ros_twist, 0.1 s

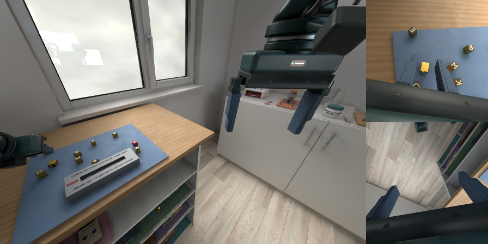R 327 -132 243, 0 0 -100, 0 100 0, 110. L 396 486 81, 64 33 -70, 46 -89 -1, 32. Base. Camera 120 5 359, 88 5 -48, 6 -100 0

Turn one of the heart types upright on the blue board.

right_twist: {linear: {x: 0.000, y: 0.000, z: 0.000}, angular: {x: 0.00, y: 0.00, z: 0.00}}
right_gripper: {position: 0.110}
left_twist: {linear: {x: 0.005, y: -0.004, z: -0.108}, angular: {x: 0.00, y: 0.00, z: 0.00}}
left_gripper: {position: 0.032}
cmd_vel: {linear: {x: 0.000, y: 0.000}, angular: {z: 0.00}}
